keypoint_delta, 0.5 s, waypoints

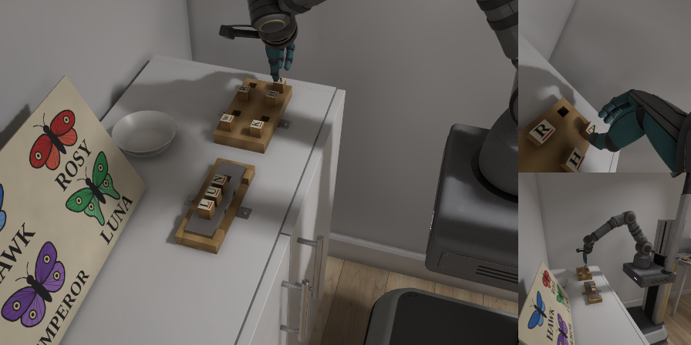R 33 657 957, 0 100 0, 32 0 95, 28, tips 13 19 104, 18 60 105, 3 60 106. Base. Camera 728, -1 70 72, 100 1 0

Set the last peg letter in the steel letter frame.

R498524498502499504499499495t500502501i500497500m500496500 B500500500
